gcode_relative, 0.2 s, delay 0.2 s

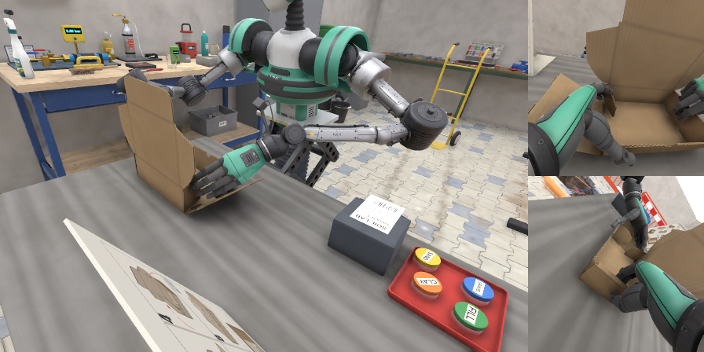R 546 -38 42, 12 12 -99, -8 99 11, 7, tips 15 41 123, 23 63 124, 7 63 124, -10 41 62, -21 39 56. L 515 166 60, 24 -71 -66, -97 -25 -7, 96, tips 15 23 117, 21 -116 118, 4 -117 119, -12 -118 115, -29 -115 94. Base. Camera 871 670 409, -64 -59 -49, -70 71 7

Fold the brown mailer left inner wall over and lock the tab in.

T1 G91 G1 X0.0 Y0.0 Z0.0 A0.0 B0.0 C0.0 S0.0
T1 M100 (ring) 0.1 0.5 -1.6
T1 M100 (little) -0.3 0.5 -1.4
